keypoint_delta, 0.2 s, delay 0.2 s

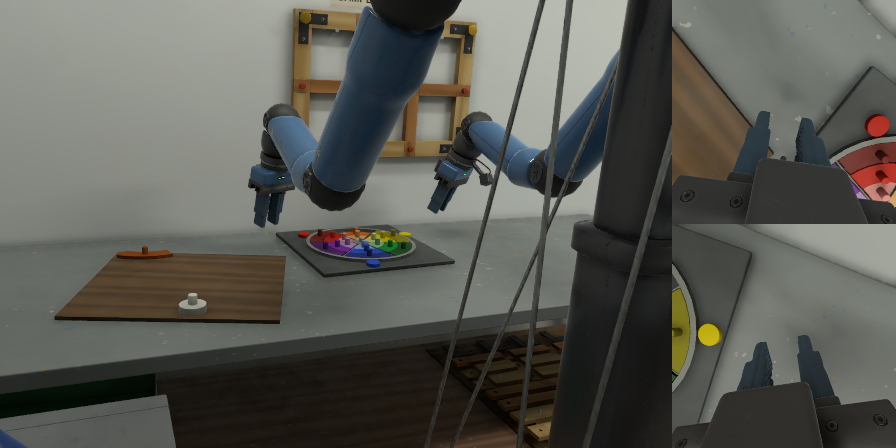R 273 329 1466, -31 92 23, 60 0 80, 28. L -140 331 1272, -15 98 14, 67 0 74, 28. Base. Camera 409, 1 26 97, 100 -4 0

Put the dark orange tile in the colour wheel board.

L415500470492500500500499494 B500500500
